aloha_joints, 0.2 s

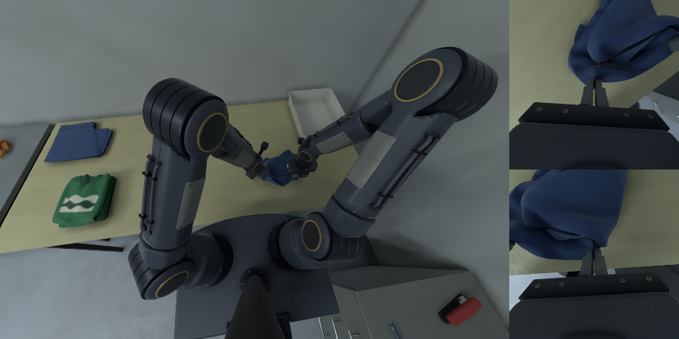R joints 7 30 -2 131 -56 22 44, 342 -238 133, 6 0 -100, 0 -100 0, 4. L joints -53 55 -17 115 -12 6 8, 377 -78 132, 24 -21 -95, -71 -71 -2, 4. Torso joints 579. Base. Head -8 62. Camera 36 -11 814, 47 -6 -88, -14 -99 0
[-0.922, 0.960, -0.295, 2.009, -0.216, 0.104, 0.144, 0.03, 0.117, 0.517, -0.031, 2.288, -0.980, 0.389, 0.772, 0.03, 0.579, 0.000, 0.000, 0.000, -0.139, 1.080]

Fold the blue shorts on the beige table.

[-0.940, 0.854, -0.313, 2.013, -0.226, 0.228, 0.169, 0.03, 0.149, 0.415, 0.078, 2.263, -0.842, 0.509, 0.643, 0.02, 0.579, 0.000, 0.000, 0.000, -0.139, 1.080]
